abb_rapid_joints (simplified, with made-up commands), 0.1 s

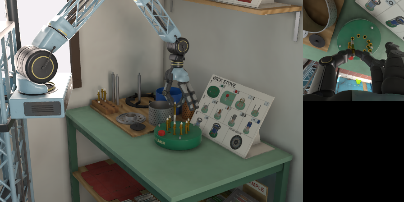R joints -32 42 -9 102 -1 42 62, 656 256 975, -4 -14 -99, 82 -58 5, 5, tips 0 -16 175, 30 99 175, 0 13 177, -30 101 174. Torso joints 610. Base. Camera 386 -1727 1717, 7 94 -34, 100 -8 1
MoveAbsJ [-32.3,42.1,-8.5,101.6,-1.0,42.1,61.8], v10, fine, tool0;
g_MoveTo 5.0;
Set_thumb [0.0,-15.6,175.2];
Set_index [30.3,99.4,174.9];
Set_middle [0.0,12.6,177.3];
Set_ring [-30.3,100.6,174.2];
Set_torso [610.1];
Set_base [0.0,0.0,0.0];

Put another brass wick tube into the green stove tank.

MoveAbsJ [-32.5,43.0,-8.6,101.9,-1.0,40.7,62.1], v100, fine, tool0;
g_MoveTo 0.0;
Set_thumb [0.0,-8.1,172.3];
Set_index [30.3,99.1,175.0];
Set_middle [0.0,1.9,172.5];
Set_ring [-30.3,100.3,174.4];
Set_base [0.1,0.0,0.0];
